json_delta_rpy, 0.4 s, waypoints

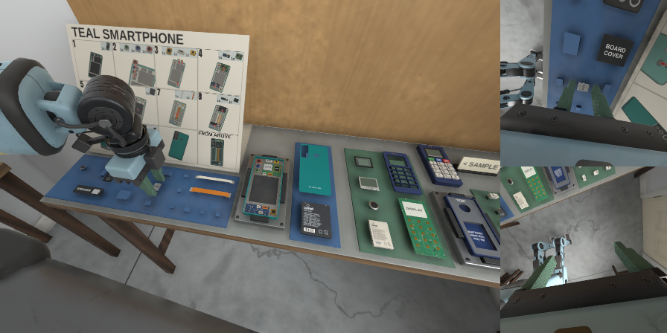R 286 -408 286, 0 0 -100, 0 -100 0, 110. L 423 309 20, 0 1 -100, 99 10 0, 31. Base. Head 16 50. Camera 215 21 414, 62 18 -77, 28 -96 0

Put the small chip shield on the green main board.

{"right": {"position": {"x": 0.1, "y": 0.0, "z": -0.1}}, "left": {"position": {"x": -0.2, "y": 0.2, "z": -0.3}, "grip": 0.16}}
